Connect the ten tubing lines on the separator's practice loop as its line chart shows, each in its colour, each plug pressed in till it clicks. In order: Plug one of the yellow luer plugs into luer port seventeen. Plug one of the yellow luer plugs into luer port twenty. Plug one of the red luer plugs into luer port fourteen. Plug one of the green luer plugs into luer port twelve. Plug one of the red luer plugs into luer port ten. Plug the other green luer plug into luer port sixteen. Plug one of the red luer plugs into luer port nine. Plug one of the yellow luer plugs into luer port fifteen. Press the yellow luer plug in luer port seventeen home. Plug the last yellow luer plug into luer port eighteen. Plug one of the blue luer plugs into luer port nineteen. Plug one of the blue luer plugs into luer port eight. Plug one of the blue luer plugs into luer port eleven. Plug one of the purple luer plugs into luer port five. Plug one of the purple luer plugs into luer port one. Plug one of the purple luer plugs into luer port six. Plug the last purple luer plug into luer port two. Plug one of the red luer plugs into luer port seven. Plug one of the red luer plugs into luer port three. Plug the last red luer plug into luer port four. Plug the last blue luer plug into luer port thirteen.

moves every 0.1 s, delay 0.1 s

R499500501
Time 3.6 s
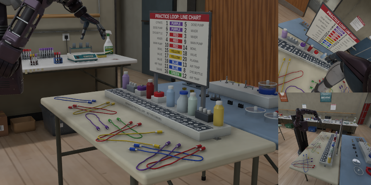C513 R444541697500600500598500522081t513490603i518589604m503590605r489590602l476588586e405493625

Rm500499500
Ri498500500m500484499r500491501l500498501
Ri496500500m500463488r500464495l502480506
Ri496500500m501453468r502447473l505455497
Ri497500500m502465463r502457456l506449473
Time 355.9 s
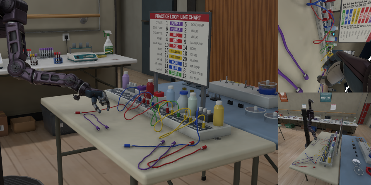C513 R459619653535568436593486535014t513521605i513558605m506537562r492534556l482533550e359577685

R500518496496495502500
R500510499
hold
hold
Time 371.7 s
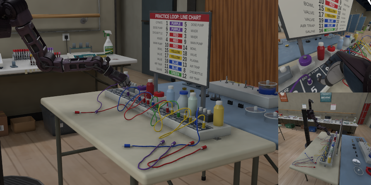C513 R481607744532580551587497450014t512521605i513558605m506537561r492535553l482532549e379575736

R516479466484498505500m500500501r500500501
R515483469484498504500r500500501l500500501
R510489478487498503500
R505494488492499502500r500499501
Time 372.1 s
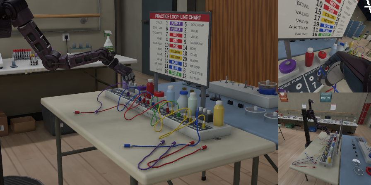C513 R487600731526590534588492454014t512521605i513558605m506537562r492535555l482532550e387572730

R501498496
hold
hold
B500501500
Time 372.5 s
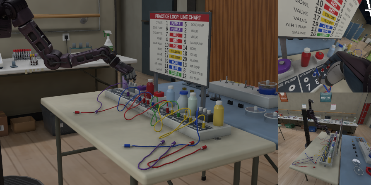C513 R488599729524592530589492454014t512521605i513558605m506537562r492534555l482532550e390571728

B504507500
B511518500
B519531500
B526541500
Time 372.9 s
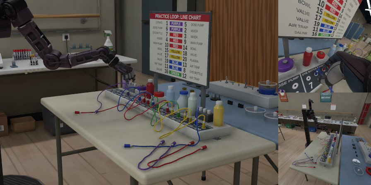C513 R486599732524592531589492454014t512521605i513558605m506537562r492534555l482532550e388571731

B530549501
B532552501
B531550500
B528545500
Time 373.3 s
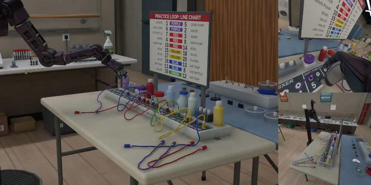C513 R474599755524592530589491455014t512521605i513558605m506537562r492534555l482532550e377571751

B523537500
B516525500
B508513500
hold
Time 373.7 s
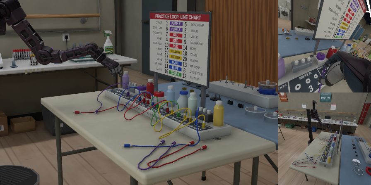C513 R467599770524592530589491454014t512521605i513558605m506537562r492534555l482532550e369571767

hold
hold
hold
hold
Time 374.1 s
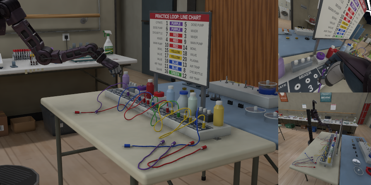C513 R467599769524592530589492454014t512521605i513558605m506537562r492534555l482532550e369571768

hold
hold
hold
hold
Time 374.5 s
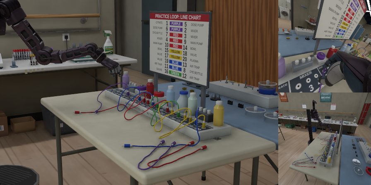C513 R467599769524592530589492455014t512521605i513558605m506537562r492534555l482532550e368571768

hold
R497499495
R494499488499500500500
R488497474493499502500
R483496462485498504500
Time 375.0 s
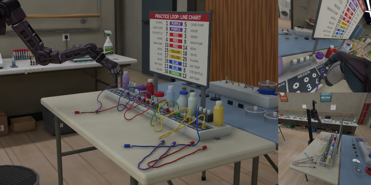C513 R466599766524593529589491455014t512521605i513558605m506537562r492534555l482532550e368572767

R482496456477496506500
R482499457473496508500
R482504459471496509500
R482509459470496509500
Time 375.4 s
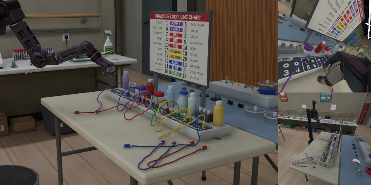C513 R459599748515599500592486463014t512521605i513558605m506537562r492534555l482532550e365574758

R482515459470495508500
R482519460470495508500
R482524462470495508500
R483529463471496508500
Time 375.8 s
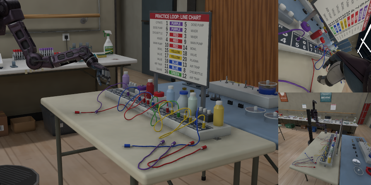C513 R452605731506592461595483475014t512521605i513558605m506537562r492534555l482532550e361576749

R485536466473496508500
R487539469476497507500
R490537477482497505500
R494531485489498503500
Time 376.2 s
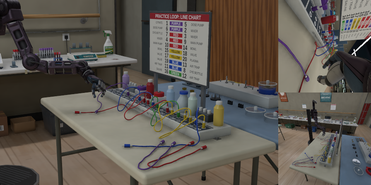C513 R446618716500573431598486485014t512521605i513558605m506537562r492534555l482532550e357577743

R497521492
R499511497
hold
hold
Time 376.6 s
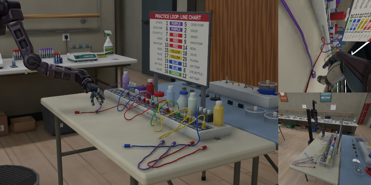C513 R445626713499568427598487487014t512521605i513558605m506537562r492534555l482532550e359576742

hold
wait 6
R500501496
R501503491
R502506486
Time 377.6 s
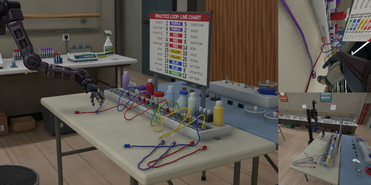C513 R446626713500568427598487487014t512521605i513558605m506537562r492534555l482532550e359576742

R502509484500501500500
R502514487
R501516494
R500513499
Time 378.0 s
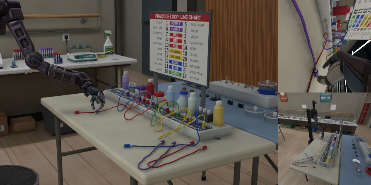C513 R447630707499568427598487487014t512521605i513558605m506537562r492534555l482532550e362574740

R499507501
R499502501
hold
Rt502499500
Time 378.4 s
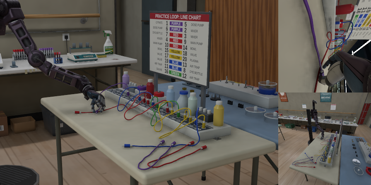C513 R447634706499568427598487487013t511522604i513558605m506537562r492534555l482532550e365573741

Rt503499500
hold
Rt504499500
Rt502504500i500495500
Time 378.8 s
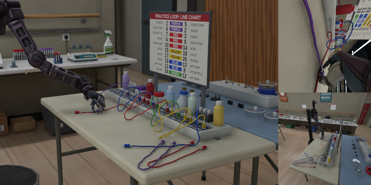C513 R447634706499568427598487487013t511521604i513558605m506537562r492534555l482532550e365573741

hold
Ri500495500
Rt502504500i501495500
Ri501495500
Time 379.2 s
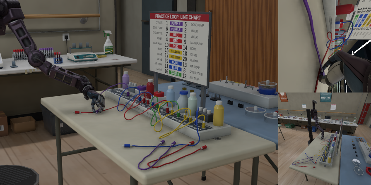C513 R447634706499568427598487487008t511524604i513553605m506537562r492534555l482532550e365573741

Rt502504500i501495500
Rt502504500i500495500
Rt502501500
Rt502507498i501492497r500500499l500501499
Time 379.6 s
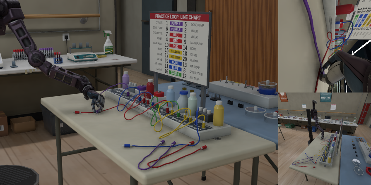C513 R447634706499568427598487487004t511526604i513549606m506537562r492534555l482532550e365573741

Rt503514495i503486493m500500497r500500497l500500498
R499500500t504520493i504482491l501500498
Rt503513496i502489496l501500498
Rt503508498i501494498m500500497r500500498l501500498
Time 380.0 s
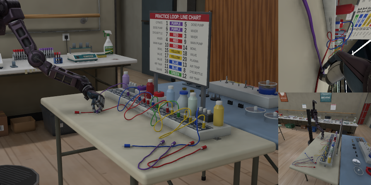C513 R447634706499568427598487487001t511527604i514546605m506537560r492534553l482532548e365573741

Rr500500498l500500498
Rm500500497r500500498l500500498
Rm500500497r500500498l500500498
hold
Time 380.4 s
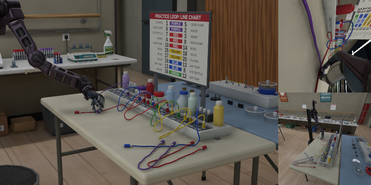C513 R447634706499568427598487487002t511527604i514547605m506537557r492534551l483533546e365573741

Rm500500498r500501498l500501498
R500495501
R500488502500500499500
R500473509500500498500m500501499r499501499l500501499
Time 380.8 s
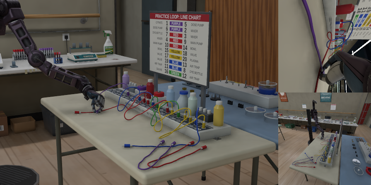C513 R447633706499568427598487487002t511527604i514547605m506537554r492534549l482533544e365573741

R501461517500500496500
R501454526501499488500i502492497
R502454532502498481500t501511497i502490496r500501499l500501500
R501458537506495477500t501513496i502488495
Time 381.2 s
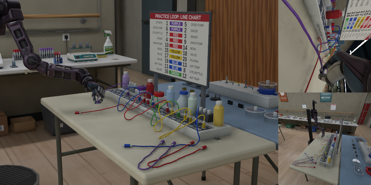C513 R448620712504569428597481487003t512527604i514547605m506538553r491535548l482534543e358576741

R502461539512493477500t501515495i501486494
R502466540518492480500t502516494i502485493
R504471542523491484500t502518493i503483492
R505479545526491487500e492503504
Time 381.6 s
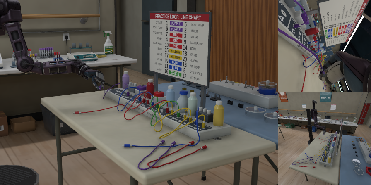C513 R449605727530574440589455489002t511528604i514547605m506538553r492536547l482535543e348580743

R506485546527491490500
R506492548528491493500t504517494i500483492m500500499
R506496549529491495500t506513496i499486494
R506500549529492497500t508515495i500484493
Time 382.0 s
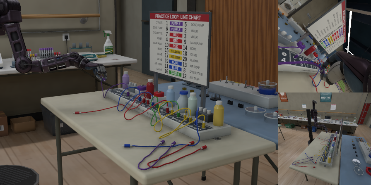C513 R452599746547585475583448481000t508530603i517546605m506538553r492536547l482535543e346581746

R506503550529493499500t508516494i500483492
R506505549529495501500i502483492
R507507548530496503500
R507509543529500508500
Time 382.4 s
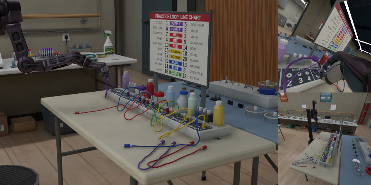C513 R455600767549586513585457469001t512528604i515547605m506538552r492536547l482535543e348581752

R508513538528503512500
R508519532526506515500
R509524527524506514500
R508528519517505509500
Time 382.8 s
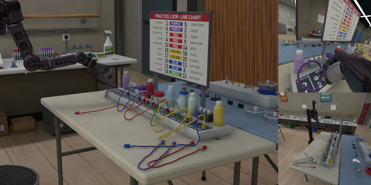C513 R458605784538581545588484455001t512528604i515547605m506538552r492536547l482535543e354579761

R507527512509503504500
R504520506
R502510503
R500503501500500499500t502514495i501485494
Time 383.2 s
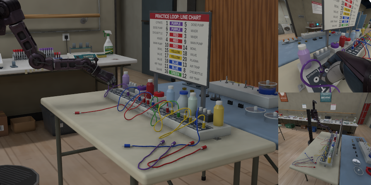C513 R461616790534576556586499449001t513528604i515547605m506538552r492536547l482535543e359577766

Rt502508498i500491497
Rt502507498i500493497
hold
hold
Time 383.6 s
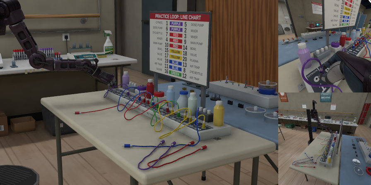C513 R461616790534575556586499449002t513528604i514547605m506538552r492536547l482535543e359577766

Rt501507498
hold
hold
R500501503t501511496i502489496m500500501
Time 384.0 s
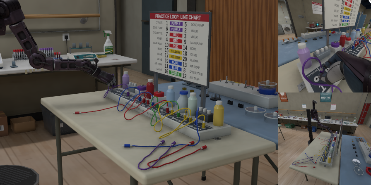C513 R461616790534576556586499449003t513528604i513547605m506538552r492536547l482535543e359577766

R500502506501500499500t500513496i502488495
R501504510503500498500i502487495
R501506511504500498500
R501506509503500498500
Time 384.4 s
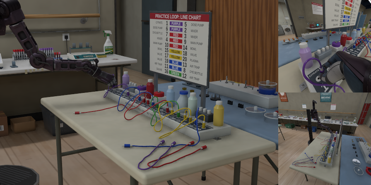C513 R461617792535574557586498449002t512528604i513547605m506538553r492536547l482535543e360576767

R501505505m500500499
R500503503
hold
hold
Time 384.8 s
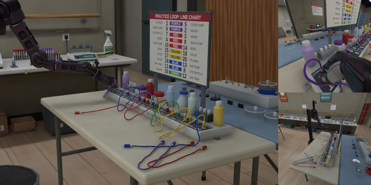C513 R462620795536572559586498449002t511528604i513547605m506538552r492536547l482535543e361576768

hold
R499499500502500502500
R499500500503500503500
R500501500503500503500
R500502500
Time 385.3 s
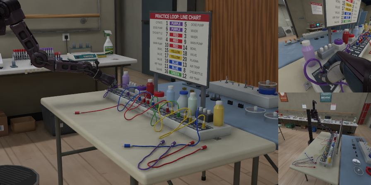C513 R462620795535572561586501449002t511528604i513547605m506538552r492536547l482535543e361575768

R500502500
R499503500
R499504500
R499504500t503514495i503485494
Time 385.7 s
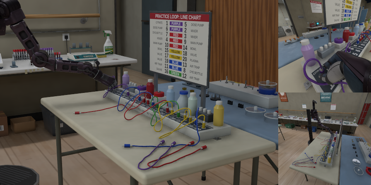C513 R462621795534571562586503449002t511528604i514547605m506538552r492536547l482535543e362575767

R498505500t503518493i503482492
R498506501t503521492i504480490
R499506502t502523490i502477488
R500506502t503526488i503475486
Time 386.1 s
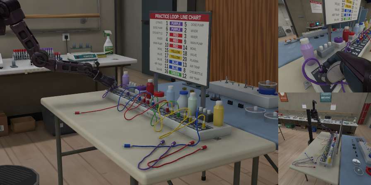C513 R462622795534571562586503449001t513528604i516546605m506538552r492536547l482535543e362575767

R499507500t503529486i505472484
R499507499i505472484
R498507498
R496507499
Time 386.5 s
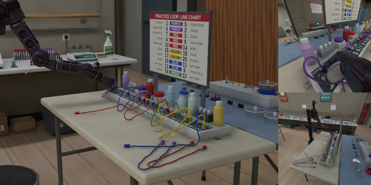C513 R463622795534571562586503449001t514528604i514546605m506538552r492536547l482535543e363574767

R496508501
R496508503
R498508503
R498509502
